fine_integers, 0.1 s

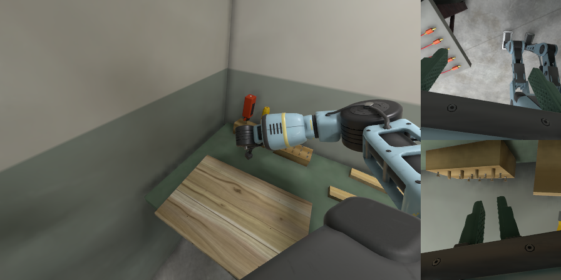R 536 -515 96, 4 -90 -44, 95 18 -27, 18. L 276 310 293, 0 0 -100, -13 -99 0, 110. Base. Head -25 40. Camera 191 -36 531, 69 -32 -64, -42 -91 0
53583,-51533,9564,12743,18207,-10983,1836,27607,30999,29342,31337,-1983,9,11000,0,0,0,-4337,7006

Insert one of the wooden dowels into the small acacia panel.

53754,-52130,9111,13706,16525,-10614,1836,27593,30981,29374,31337,-1980,15,11000,-2,-2,0,-4329,7007
